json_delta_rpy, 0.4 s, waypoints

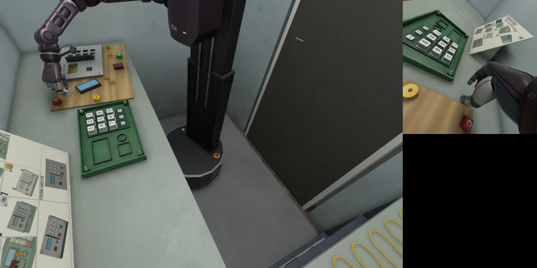R 554 -243 953, -1 1 -100, 61 80 0, 17, tips 12 18 104, 13 60 105, 5 37 62, -8 34 55, -18 33 49. Base. Camera 678 597 1501, -51 -39 -77, -68 73 7

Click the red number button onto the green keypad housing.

{"arm": {"position": {"x": 41.5, "y": -74.2, "z": -0.4}, "rotation": {"roll": -0.4, "pitch": -0.3, "yaw": -6.7}, "thumb": {"thumb_x": 0.1, "thumb_y": -0.3, "thumb_z": 0.0}, "index": {"index_x": -0.1, "index_y": -0.3, "index_z": -0.1}, "middle": {"middle_x": -0.1, "middle_y": 0.2, "middle_z": 0.3}, "ring": {"ring_x": 0.0, "ring_y": 0.0, "ring_z": 0.2}, "little": {"little_x": 0.1, "little_y": 0.1, "little_z": 0.7}}, "base": {"forward": 0.1, "left": 0.0, "turn_left": 0.0}}
